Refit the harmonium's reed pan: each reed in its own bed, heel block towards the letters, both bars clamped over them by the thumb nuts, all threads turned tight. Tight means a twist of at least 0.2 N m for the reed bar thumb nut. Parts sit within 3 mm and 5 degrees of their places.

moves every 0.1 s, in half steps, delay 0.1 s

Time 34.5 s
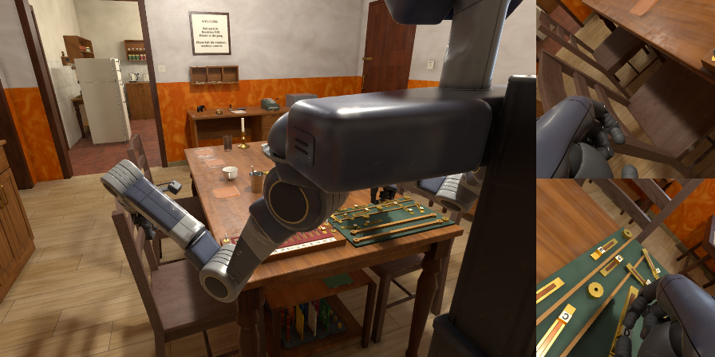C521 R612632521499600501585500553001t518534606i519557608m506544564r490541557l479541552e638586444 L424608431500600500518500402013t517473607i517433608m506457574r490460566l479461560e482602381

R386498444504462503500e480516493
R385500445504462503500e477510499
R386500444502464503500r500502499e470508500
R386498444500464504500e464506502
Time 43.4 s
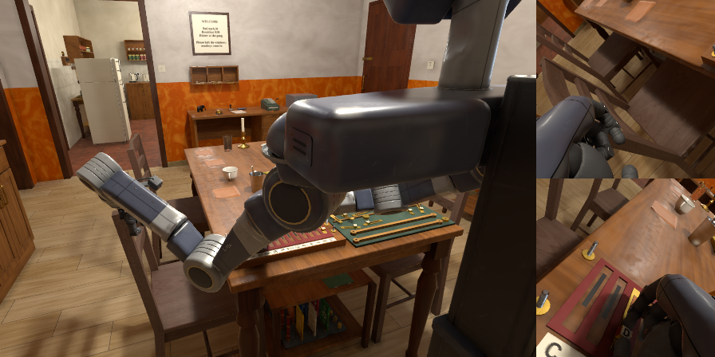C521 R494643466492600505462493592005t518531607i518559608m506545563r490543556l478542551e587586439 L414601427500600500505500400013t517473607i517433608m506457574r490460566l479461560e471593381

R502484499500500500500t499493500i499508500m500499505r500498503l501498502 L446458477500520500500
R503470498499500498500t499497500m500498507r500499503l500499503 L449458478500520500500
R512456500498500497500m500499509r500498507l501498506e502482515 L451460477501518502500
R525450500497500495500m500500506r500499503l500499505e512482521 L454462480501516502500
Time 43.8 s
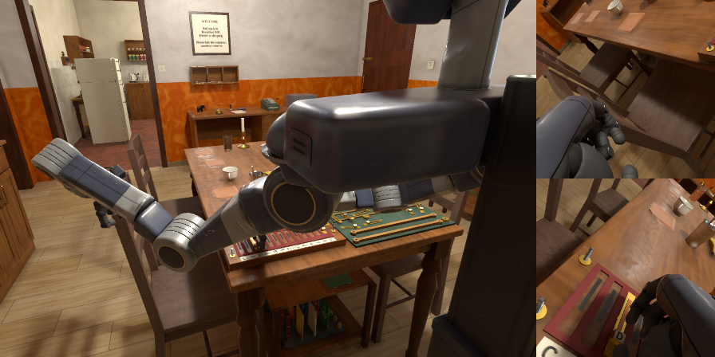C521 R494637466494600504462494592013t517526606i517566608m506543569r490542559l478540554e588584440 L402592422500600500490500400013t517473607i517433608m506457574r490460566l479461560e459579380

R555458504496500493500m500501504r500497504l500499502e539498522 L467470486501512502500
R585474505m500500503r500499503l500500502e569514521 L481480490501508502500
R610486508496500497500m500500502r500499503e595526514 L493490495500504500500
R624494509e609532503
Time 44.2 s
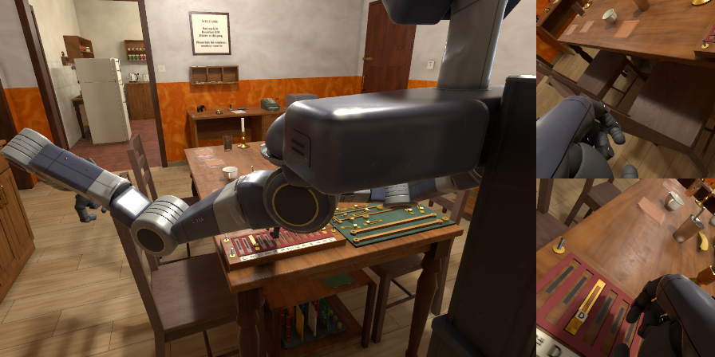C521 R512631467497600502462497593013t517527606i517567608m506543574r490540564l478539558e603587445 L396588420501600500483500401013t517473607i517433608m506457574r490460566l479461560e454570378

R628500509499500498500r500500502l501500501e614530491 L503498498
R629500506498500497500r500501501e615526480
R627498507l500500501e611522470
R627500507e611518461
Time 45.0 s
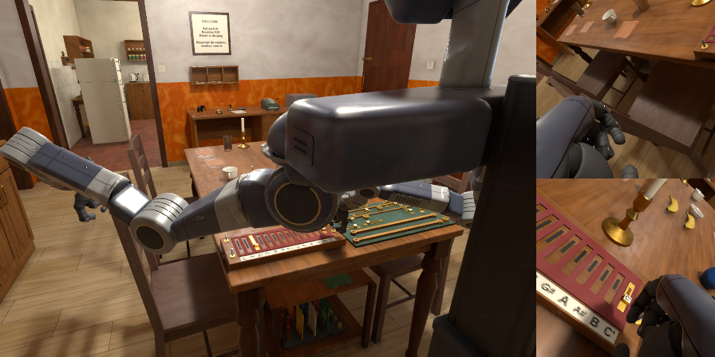C521 R563630471499600500462499593013t517527606i517567608m506543574r490540566l478539559e650594430 L396588420501600500483500401013t517473607i517433608m506457574r490460566l479461560e454570378

R528500501
hold
hold
hold
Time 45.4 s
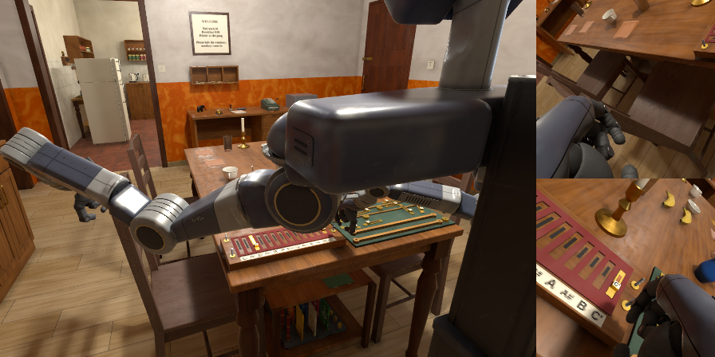C521 R566630471500600500462500593013t517527606i517567608m506543574r490540566l478539559e653594428 L396588420501600500483500401013t517473607i517433608m506457574r490460566l479461560e454570378

hold
hold
L505496497
hold
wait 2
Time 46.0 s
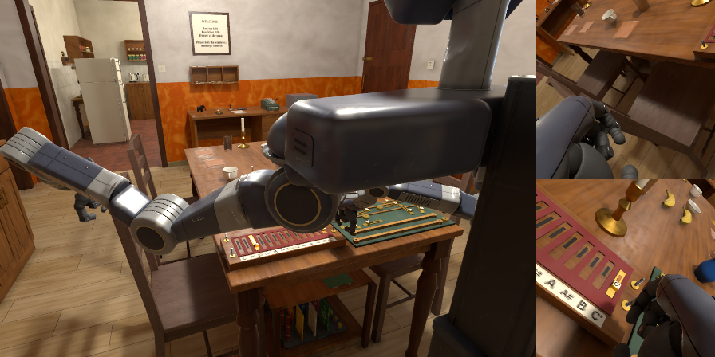C521 R566630471500600500462500593013t517527606i517567608m506543574r490540566l478539559e653594429 L396588419500600500483500401013t517473607i517433608m506457574r490460566l479461560e454570378

B503500500
B512500500
R503500501 B523501500
B534501500
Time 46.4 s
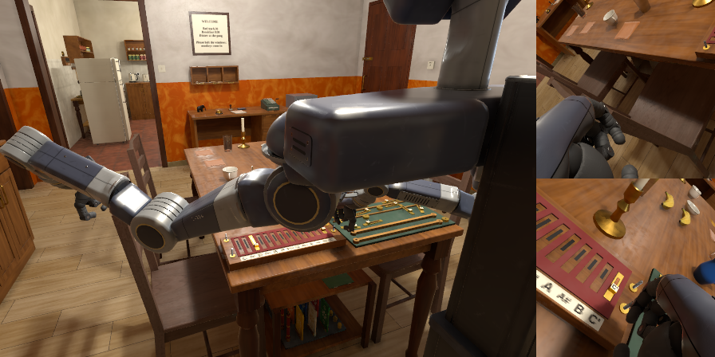C521 R565630475499600501462499593013t517527606i517567608m506543574r490540566l478539559e651594433 L395587423500600500483501401013t517473607i517433608m506457574r490460566l479461560e452570383

B542501500
B547501500
L503498501 B548501500
B544500500
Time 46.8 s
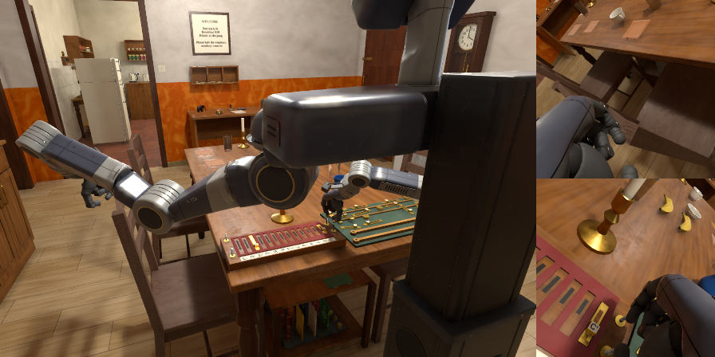C521 R558630496500600500462500593013t517527606i517567608m506543574r490540566l478539559e644594452 L388588444501600500483500401013t517473607i517433608m506457574r490460566l479461560e445570402

B538500500
B529501500
B518501500
B507500500
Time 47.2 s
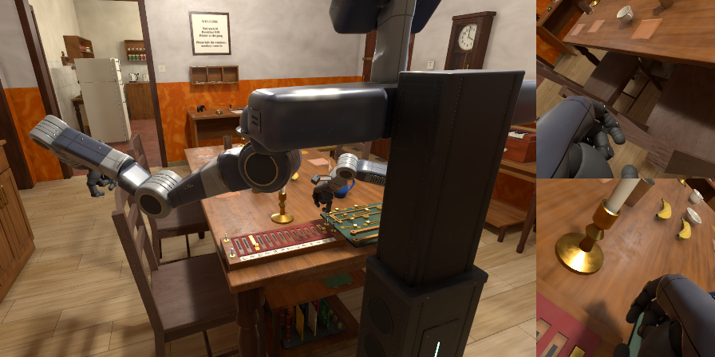C521 R554630508500600500462500593013t517527606i517567608m506543574r490540566l478539559e640594463 L383588456500600500483500401013t517473607i517433608m506457574r490460566l479461560e441570413

hold
hold
hold
hold
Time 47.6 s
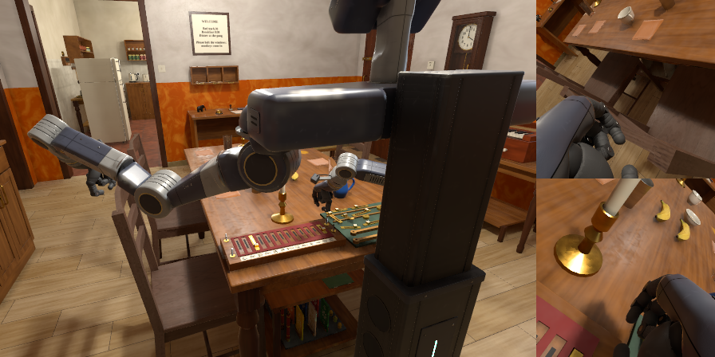C521 R554630507500600500462500593013t517527606i517567608m506543574r490540566l478539559e640594465 L384587455500600500483500401013t517473607i517433608m506457574r490460566l479461560e441570414

hold
hold
hold
hold
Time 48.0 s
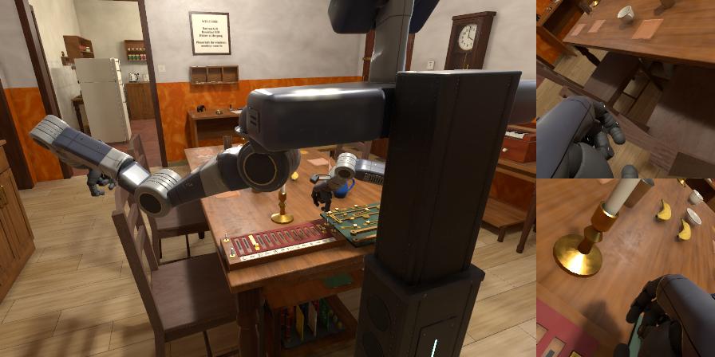C521 R553630508500600500462500593013t517527606i517567608m506543574r490540566l478539559e640594465 L383588456500600500483500401013t517473607i517433608m506457574r490460566l479461560e441570415

hold
R520500507500508500500
R541500516500520500500
R568500528500536500500
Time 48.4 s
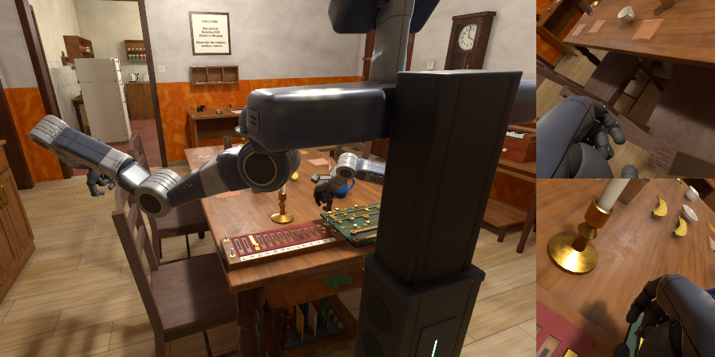C521 R558630510500600500469500595013t517527606i517567608m506543574r490540566l478539559e641595463 L383588456501600500483500401013t517473607i517433608m506457574r490460566l479461560e441570414

R593500540500548500500e522506469
R606500546500554500500e523504471
R612500550500558500500e518504474
R614502549500558500500e512504480
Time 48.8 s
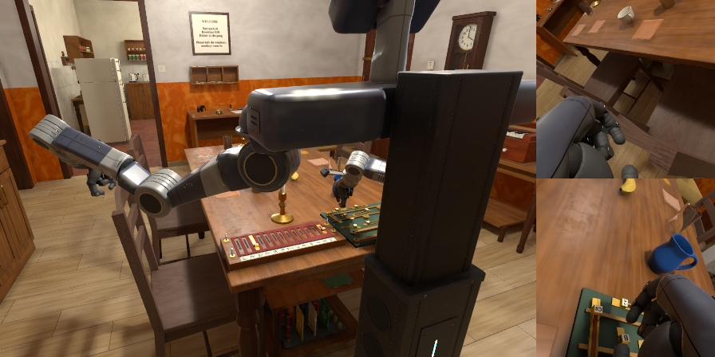C521 R580630520499600500510500600013t517527606i517567608m506543574r490540566l478539559e646596456 L383588456501600500483500401013t517473607i517433608m506457574r490460566l479461560e441570414

R614500549500558500500e508502489
R612500550502558499500e503498498
R612500550501558497500e499494507
R614500549499558498500e500490516
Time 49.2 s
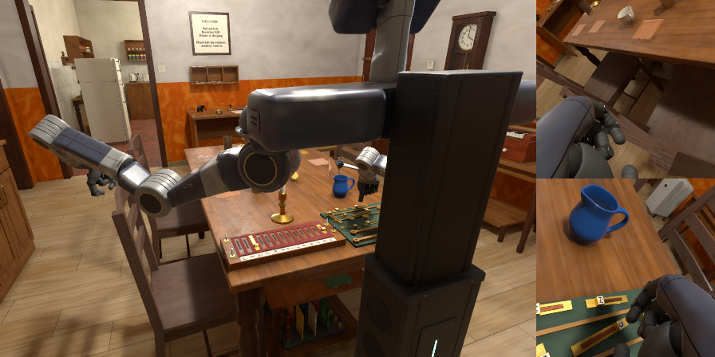C521 R605631531500600500552500585013t517527606i517567608m506543574r490540566l478539559e647596454 L383588456501600500483500401013t517473607i517433608m506457574r490460566l479461560e441570414

R612500550500558500500e499486523
R612500550502558499500e497482531
R611502548501558497500e495478537
R602506544502552499500e492476539
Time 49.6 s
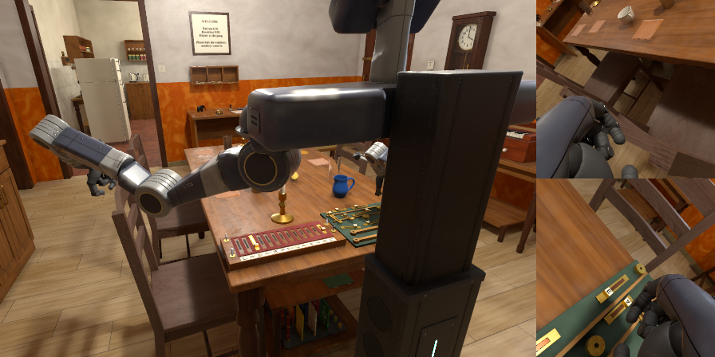C521 R630631543500600500585500553013t517527606i517567608m506543574r490540566l478539559e647592461 L383588456500600500483500401013t517473607i517433608m506457574r490460566l479461560e441570414

R588512538502546499500e491478537
R562528525500532500500e488488527
R533540514500516500500e487498514
R512536505502506499500
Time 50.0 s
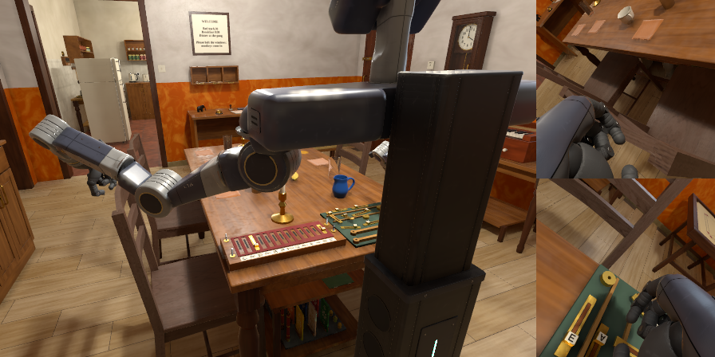C521 R644637549499600500595501530013t517527606i517567608m506543574r490540566l478539559e645589466 L383588456500600500483500401013t517473607i517433608m506457574r490460566l479461560e441570414

R503526498
R501514497
hold
hold
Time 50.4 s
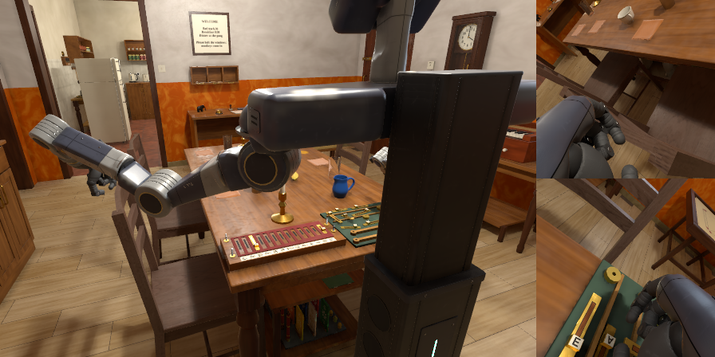C521 R645641549500600500595500530013t517527606i517567608m506543574r490540566l478539559e644590466 L383588456500600500483500401013t517473607i517433608m506457574r490460566l479461560e441570414

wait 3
R499500498
hold
R501500497
hold
hold
R500512500
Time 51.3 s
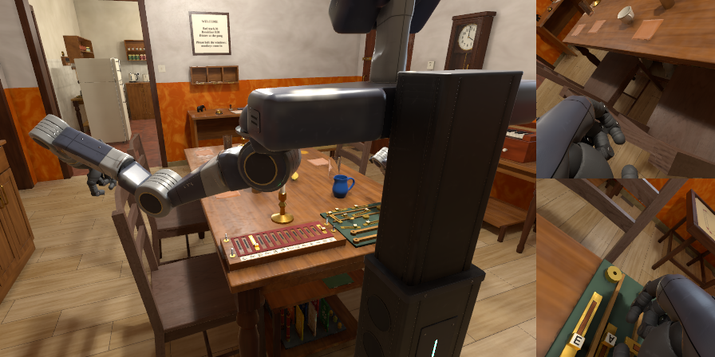C521 R644641549500600500595500530013t517527606i517567608m506543574r490540566l478539559e644591465 L383588456500600500483500401013t517473607i517433608m506457574r490460566l479461560e441570414

R498524501i500499500
R498530501500498500500t500503499i500497498m500500499r500500499l501500499
R500528500t500502500i500498500m500501500r500500501l501500500
R501520497t500503499i500497499m500500499r500500499
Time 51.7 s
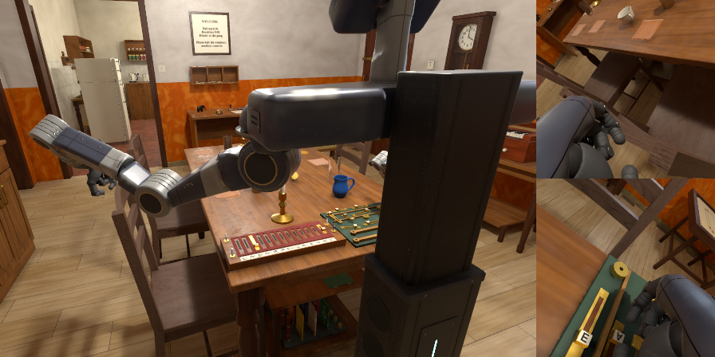C521 R644646550500600500595500531011t517528606i517565607m506543574r490540565l479539559e642592465 L383588456500600500483500401013t517473607i517433608m506457574r490460566l479461560e441570414

R501512497t500502501i500498501m500500501r500500501
Rt500503500i500495500
R502502499t500503501
Rt500503500i500495500
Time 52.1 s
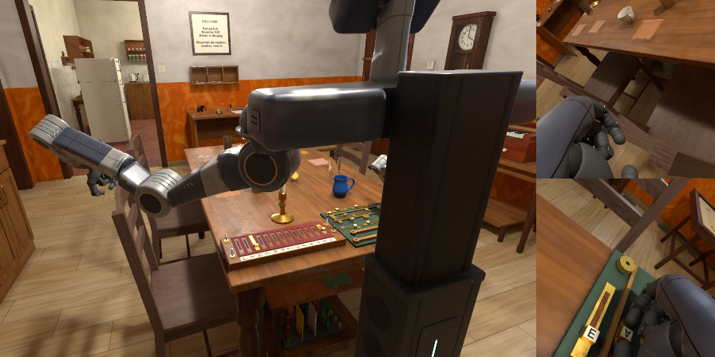C521 R644649550500600500595500531007t517531606i518562608m506543574r490540566l479539559e642592465 L383588456500600500483500401013t517473607i517433608m506457574r490460566l479461560e441570414

Rt500503500i500496500
Rt500498500i500495501
Ri500496501
Rt500500499i500501500
